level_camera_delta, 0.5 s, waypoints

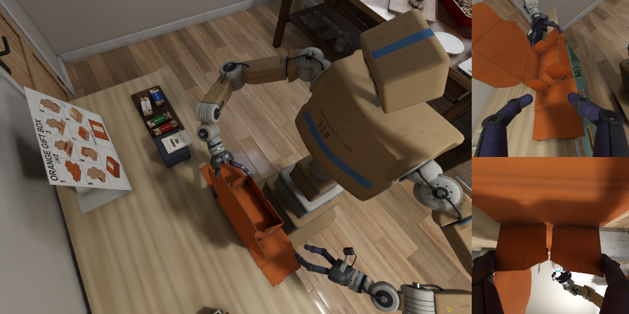R 45 872 332, 45 53 -72, 85 0 53, 126, tips 0 -85 139, 0 80 142. L 273 823 86, -73 46 51, 68 58 45, 54, tips 0 35 146, 0 -35 147. Base. Camera 1781, 5 88 47, 100 -6 0

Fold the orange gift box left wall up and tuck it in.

R500500500500500500500t500511505i500486505 L552575471542462472500t500500500i500500500 B500500500
